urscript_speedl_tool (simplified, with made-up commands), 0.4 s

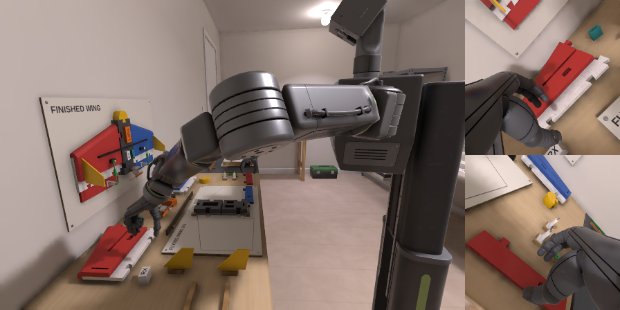R 81 383 1219, 0 100 0, -100 0 1, 47, tips 13 9 104, 20 69 105, 5 69 105, -8 34 56, -18 33 50. L -236 323 534, 0 100 0, 98 0 -21, 44, tips 12 -11 105, 20 -67 105, 5 -68 106, -8 -33 56, -18 -33 50. Base. Camera 426, -1 23 97, 100 3 0

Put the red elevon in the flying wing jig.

right: speedl(in_tool([-0.001, -0.002, 0.049, 0.01, 0.02, 0.00]), a=5)
right: rq_move(105)
right: set_thumb([0.000, 0.000, 0.000])
right: set_index([0.000, 0.000, 0.000])
right: set_middle([0.000, 0.000, 0.000])
right: set_ring([0.000, 0.000, 0.000])
right: set_little([0.000, 0.000, 0.000])
left: speedl(in_tool([0.000, 0.000, 0.000, 0.00, 0.00, 0.00]), a=5)
left: rq_move(118)
left: set_thumb([0.000, 0.000, 0.000])
left: set_index([0.000, 0.000, 0.000])
left: set_middle([0.000, 0.000, 0.000])
left: set_ring([0.000, 0.000, 0.000])
left: set_little([0.000, 0.000, 0.000])
set_base([0.000, 0.000, 0.000])
